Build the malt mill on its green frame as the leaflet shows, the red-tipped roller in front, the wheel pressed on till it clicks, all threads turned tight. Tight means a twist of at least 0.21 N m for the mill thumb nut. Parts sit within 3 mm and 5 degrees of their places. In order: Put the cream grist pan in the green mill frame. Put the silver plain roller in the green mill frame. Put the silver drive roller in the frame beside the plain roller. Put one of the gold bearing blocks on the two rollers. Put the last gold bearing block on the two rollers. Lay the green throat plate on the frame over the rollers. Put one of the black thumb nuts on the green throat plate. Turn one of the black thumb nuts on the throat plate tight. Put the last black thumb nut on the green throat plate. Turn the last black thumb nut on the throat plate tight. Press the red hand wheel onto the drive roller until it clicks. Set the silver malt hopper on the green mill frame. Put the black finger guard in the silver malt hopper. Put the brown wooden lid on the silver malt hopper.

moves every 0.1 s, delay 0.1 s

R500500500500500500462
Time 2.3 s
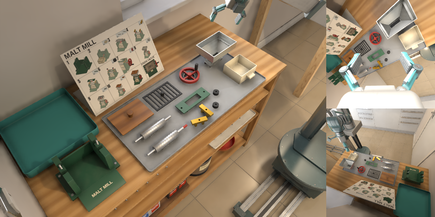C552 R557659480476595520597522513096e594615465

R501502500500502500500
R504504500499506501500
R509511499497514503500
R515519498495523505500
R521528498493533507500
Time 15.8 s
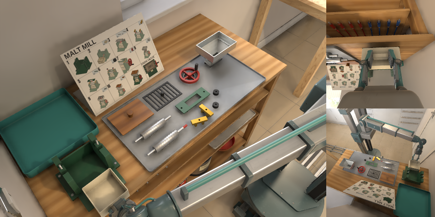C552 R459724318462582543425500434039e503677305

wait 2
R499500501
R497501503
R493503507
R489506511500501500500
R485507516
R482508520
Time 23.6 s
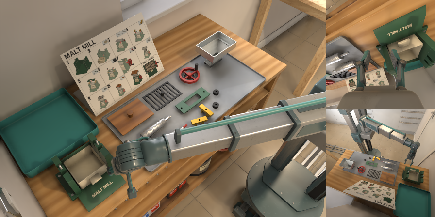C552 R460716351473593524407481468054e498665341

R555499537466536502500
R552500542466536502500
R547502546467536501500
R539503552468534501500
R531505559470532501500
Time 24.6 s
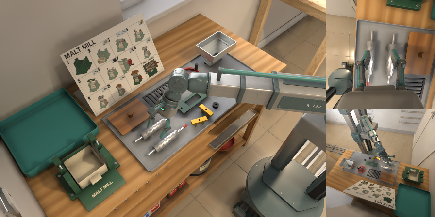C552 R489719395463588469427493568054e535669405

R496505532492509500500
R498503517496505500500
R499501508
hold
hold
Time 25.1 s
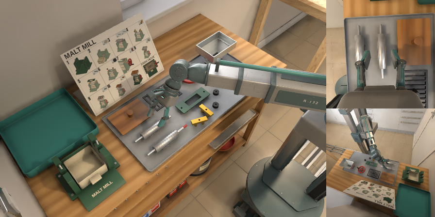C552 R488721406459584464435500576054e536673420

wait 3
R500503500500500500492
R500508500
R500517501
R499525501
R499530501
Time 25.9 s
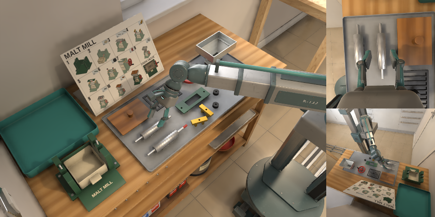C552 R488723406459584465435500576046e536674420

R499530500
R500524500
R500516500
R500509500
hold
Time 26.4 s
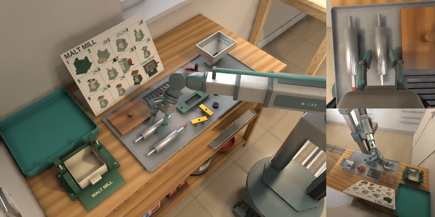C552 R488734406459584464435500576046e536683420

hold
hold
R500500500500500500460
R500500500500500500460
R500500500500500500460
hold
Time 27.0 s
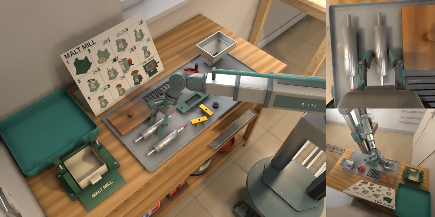C552 R488735406459584465435500576043e536684420

R500500500500500500462
hold
hold
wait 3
R500496500
R499490499
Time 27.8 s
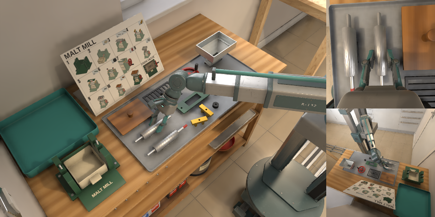C552 R488735406459584465435500576031e536684420

R496477497
R490463494
R482450489
R473443484500500501500
R465440478
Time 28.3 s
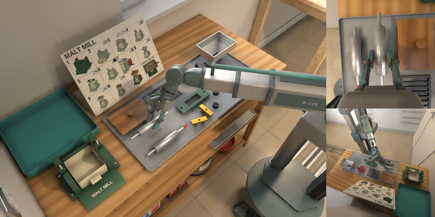C552 R484723404459584465435500576031e533676418

R460440474
R457440472500500501500
R456441472
R456442472
R454444471500500501500
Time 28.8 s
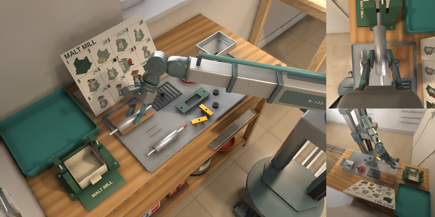C552 R467699393459585466435499576031e517656410

R451450469
R448459467500499502500
R445477465
R444495464500500502500
R445516465
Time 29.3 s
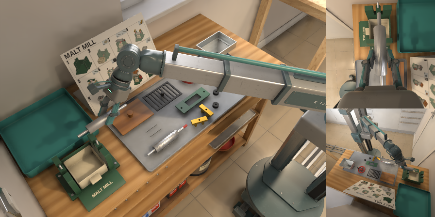C552 R445683380458584466434498575031e496640399

R448531467
R455539471500500502500
R462541476
R474532483
R484521489
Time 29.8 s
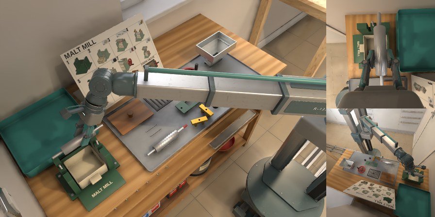C552 R425697368457584467435497576031e476650388

R493510495
hold
R500499500
hold
hold
hold
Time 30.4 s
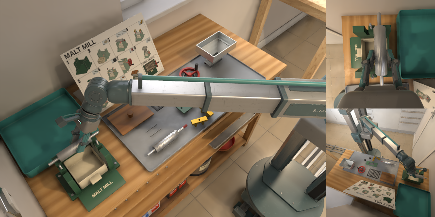C552 R422702366457584467435496576031e471656385

hold
hold
hold
R501496501
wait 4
R502498500
R503499499
R504501497
R505504496
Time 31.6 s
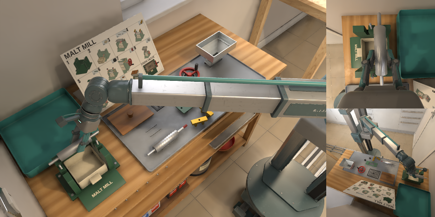C552 R422702366457584467435496576031e472656385

R505506497
R504508498
R503509499
R502510499
R501512499
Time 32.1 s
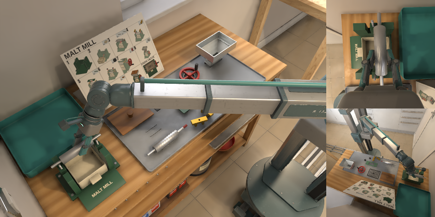C552 R423705365457584467435496576031e473659384

R501514500
R501516500
R501516501
R501512500
R501508500
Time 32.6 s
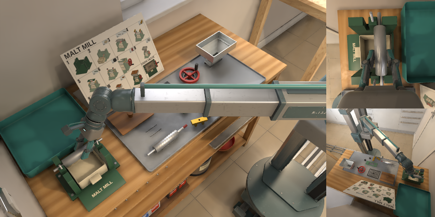C552 R423712365457584467435496576031e473665384

hold
hold
hold
R501499500500500500514
hold
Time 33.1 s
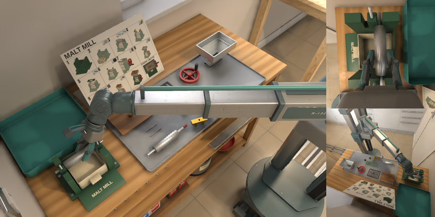C552 R424715364457584467435496576031e473667384

hold
hold
hold
hold
hold
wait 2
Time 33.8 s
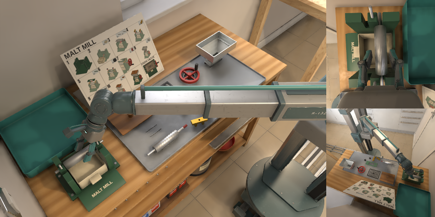C552 R424714364457584467435496576045e473667384

R499501500
hold
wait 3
R501497500
R503492500
R509481500
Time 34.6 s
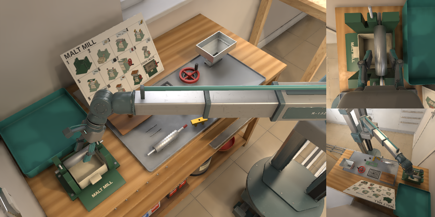C552 R424714364457584467435496576045e473667384

R517471502
R529463508
R540459516
R551459524499500500500
R559463529499500499500
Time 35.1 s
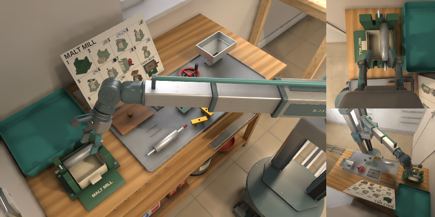C552 R434701367457584467435496576045e481657385

R565471532
R569481532499500499500
R571495531
R572509528499500499500
R570523525
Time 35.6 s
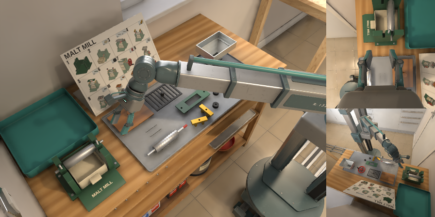C552 R461692380458584466435498576045e507648396

R567535522
R564544520499500499500
R560550517
R555550515
R548546512
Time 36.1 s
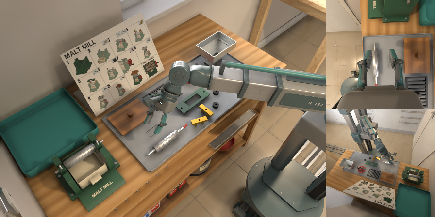C552 R489708388458584465435500576045e535660404

R535535509500500499500
R523524506
R512513503
hold
hold
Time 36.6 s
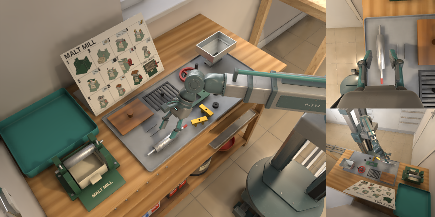C552 R501720391459584464435500576045e549672407

hold
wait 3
R500503500
R500508500
R500517500
R500525499
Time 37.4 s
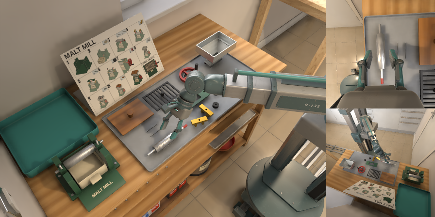C552 R501722391459584464435500576045e549673407

R500530499
R500530500
R500524500
R500516501
R500508500
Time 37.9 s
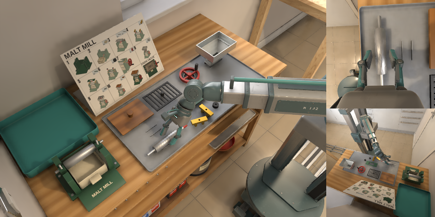C552 R501733391459584464435500576046e549682407

hold
hold
hold
R500500500500500500460
R500500500500500500460
R500500500500500500460
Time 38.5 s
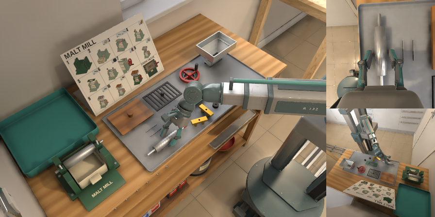C552 R501734391459584464435500576042e549684407

R500500500500500500463
hold
hold
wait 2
R500496500
R499490498501500500500
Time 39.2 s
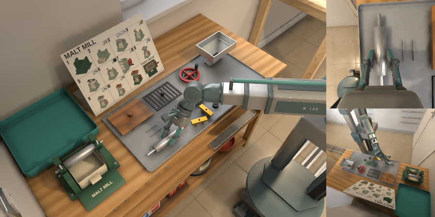C552 R501734391459584465435500576031e549684407

R493478492503500502500
R486466484506500505500
R476457471511501508500
R466455461516502511500
R458457450520502514500
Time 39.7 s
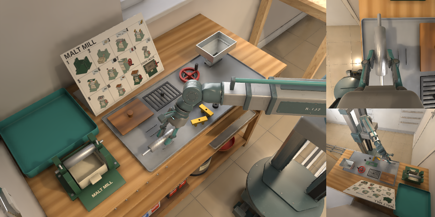C552 R496724385455585473435490576031e547676400

R452460446522502516500
R448463445523502517500
R444465447524502517500
R438468452524501518500
R432472459522500519500
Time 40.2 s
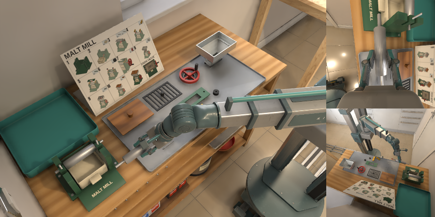C552 R474709364437578502444453568031e536666370

R426478471520497520500
R422484481517495520500
R424491491514493518500
R431495498512493516500
R449497502509495512500
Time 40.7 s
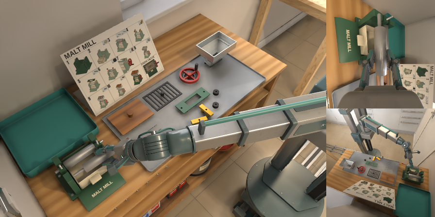C552 R443702354419556517458424550031e516669351

R467498504506497508500
R483498504503498505500
R493498504
hold
hold
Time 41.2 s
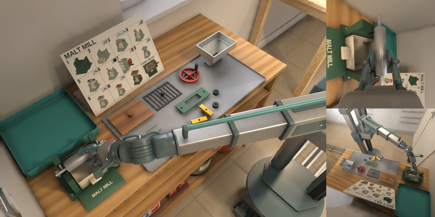C552 R431702355414547517463417542031e505674351

hold
hold
R501498500
hold
R501498500500500501500
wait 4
R501497500
hold
hold
R501498501
R500499502500501501500
R499502503500502500500
R498504503501502500500
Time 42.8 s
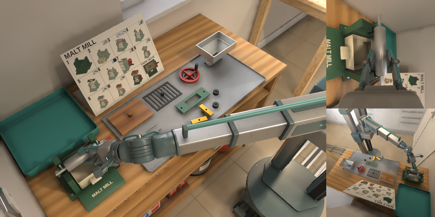C552 R431702355413547517463417542031e505675351

R498507503
R498508502501501500500
R499509502
R500510501
R501512500
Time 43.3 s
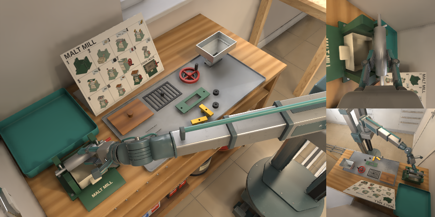C552 R430706356414548519463417542031e503677351

R501515500
R501516500
R501517500
R501514500
R501508500
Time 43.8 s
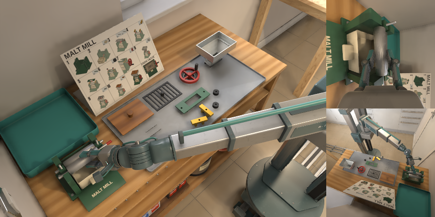C552 R430713356414548519463417542032e503683351

hold
hold
hold
hold
R501500500500500499510
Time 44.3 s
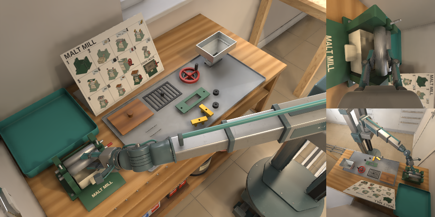C552 R430715356414547519464417543031e503686351

R501500500500500499506
hold
hold
hold
hold
hold
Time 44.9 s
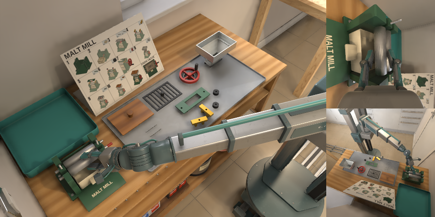C552 R430715356414548519463417543038e503685351

hold
hold
hold
R499501500
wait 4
R503497498
R506494496
R514486492
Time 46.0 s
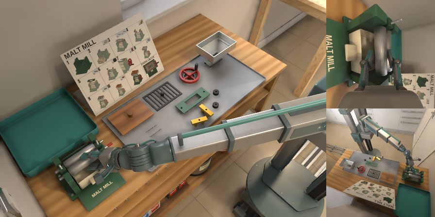C552 R430715356414548519463417543038e503685351

R522479490500501499500
R535475492500502497500
R547474496499504495500
R560479505497507491500
R568484515496510488500
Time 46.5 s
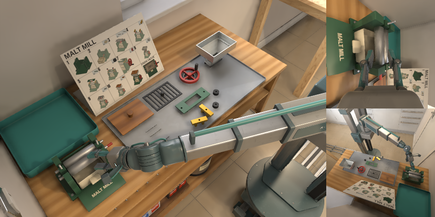C552 R440707353416550521462419544038e512678348

R573491526496510486500
R574496533495510485500
R573501540493508485500
R571505545491506485500
R568509549488503485500
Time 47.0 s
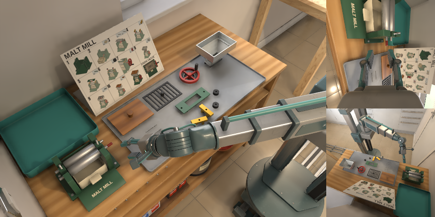C552 R470703363430566527454430555038e534666354

R565511551486501485500
R563512553484500486500
R561513554484499487500
R560513555485499487500
R559513556486499487500
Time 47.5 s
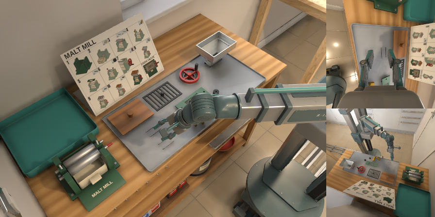C552 R497708384446583513444452567038e553662378

R559514556486500487500
R559514556486500488500
R560514556486500488500
R559514556486499488500
R555513552487499488500
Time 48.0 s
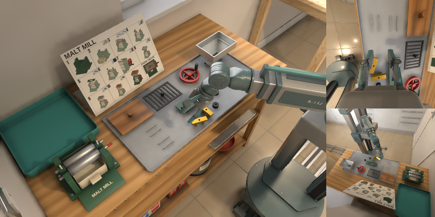C552 R522713407461592494437478574038e569663405

R549511547488499489500
R536509535491500492500
R524506523494500494500
R512504512
R505502506
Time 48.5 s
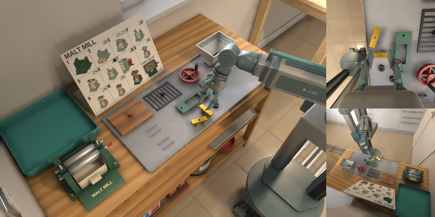C552 R541718424473594478434498575038e579666426

hold
R501500501
hold
hold
hold
R500501500500500500540
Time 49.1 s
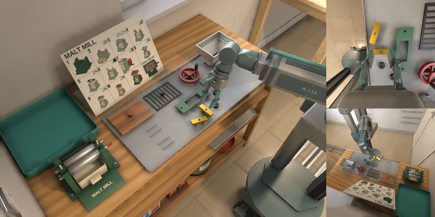C552 R543718426474594478434500575038e580666427

R500503500500500500540
R500506500500500500540
R500508500500500500537
R500511500
R500513500
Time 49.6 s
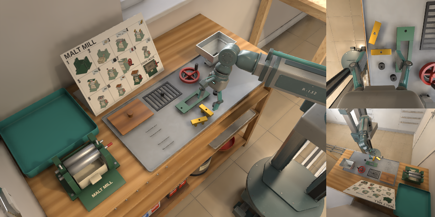C552 R543720426474594478434500575079e580667427

R500516500
R500519500
R500521500
R500522500
R500518501
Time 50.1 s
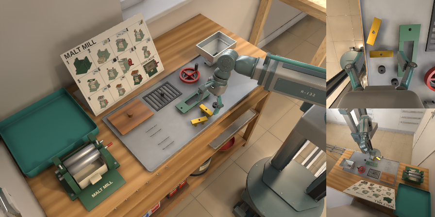C552 R543727425474594477434500575084e580672427

R500513500
hold
R500503500
hold
hold
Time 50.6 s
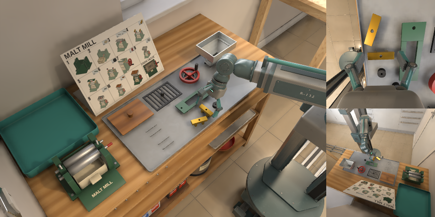C552 R543731426474594477434500575084e580676427

hold
R500500500500500500460
R500500500500500500460
R500500500500500500460
R500500500500500500460
R500500500500500500460
R500500500500500500490
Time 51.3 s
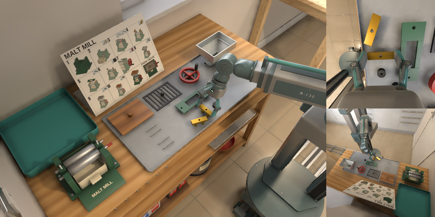C552 R543732426474594478434500575070e580676427

R500500500500500500490
R500500500500500500490
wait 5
R500496500
R498490499
R492478498
R484468497
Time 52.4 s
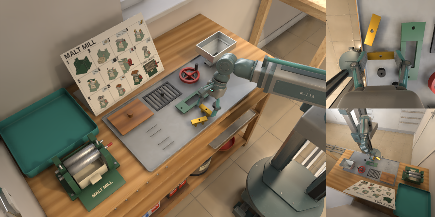C552 R542731426474594478434500575070e580676427

R470458495
R457455493
R445454490
R438456487500500499500
R434458485
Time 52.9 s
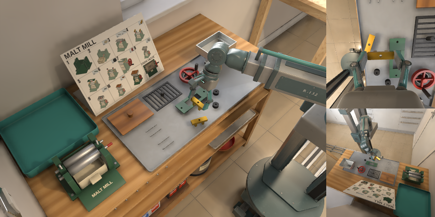C552 R530715424474594478434500575070e567663426

R433461483
R432463480
R432466477
R432468474
R432472471
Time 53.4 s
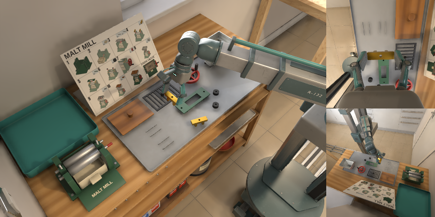C552 R502699417476594478434500576070e539649422

R432475467
R432479464
R433484461
R434488458
R435493456
